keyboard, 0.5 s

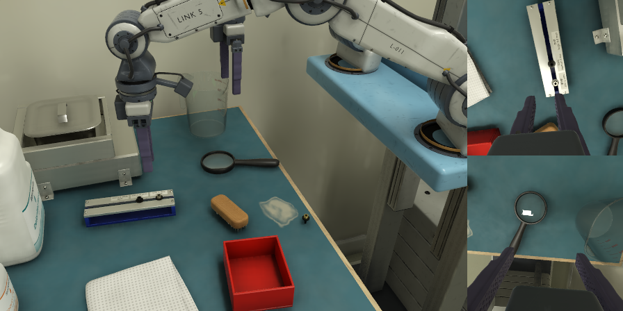R -9 430 943, 0 100 0, -29 0 96, 80. L -164 485 704, 1 100 0, -9 0 100, 24. Camera 627, 0 56 83, 100 0 0

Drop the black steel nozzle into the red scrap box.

L> a16 f46 w7
